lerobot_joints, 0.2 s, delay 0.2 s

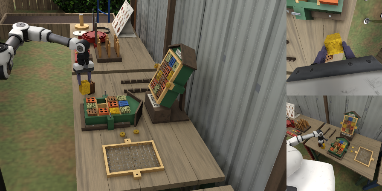R joints -60 100 94 112 82 82 44, 699 36 891, 0 0 -100, -100 7 0, 50. Torso joints 618. Base. Camera 37 -1408 1730, 53 68 -51, 81 -58 6
{"j1.pos": -60.4, "j2.pos": 99.9, "j3.pos": 94.3, "j4.pos": 112.0, "j5.pos": 82.2, "j6.pos": 82.1, "j7.pos": 43.6, "grip.pos": 45, "t1.pos": 617.8, "forward.pos": 0.0, "left.pos": 0.0, "turn_left.pos": 0.0}

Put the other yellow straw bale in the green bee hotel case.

{"j1.pos": -53.0, "j2.pos": 106.4, "j3.pos": 90.4, "j4.pos": 108.9, "j5.pos": 74.1, "j6.pos": 83.7, "j7.pos": 5.8, "grip.pos": 40, "t1.pos": 617.7, "forward.pos": 0.1, "left.pos": 0.0, "turn_left.pos": 0.0}
